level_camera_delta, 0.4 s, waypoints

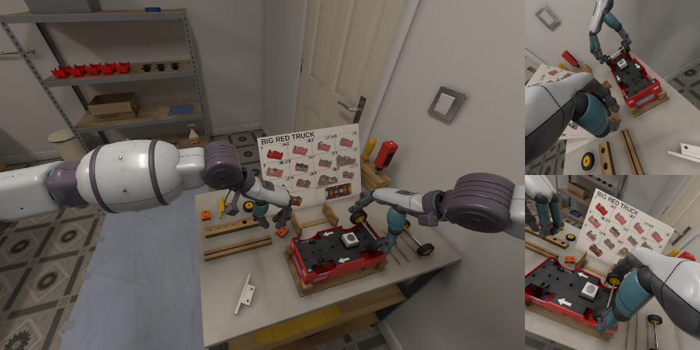R 306 500 356, -17 98 -3, -26 -2 96, 114, tips 21 -10 153, 34 126 155, 8 122 155. L 27 506 374, 0 100 0, -96 0 -28, 13, tips 21 -41 153, 34 -75 154, 9 -75 154. Base. Camera 663, 0 66 76, 100 0 0

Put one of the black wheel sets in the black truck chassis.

R500509500500498499485t501528504i499488503m500488500 L500500500500500500501t500500500i500500500m500500500 B500500500
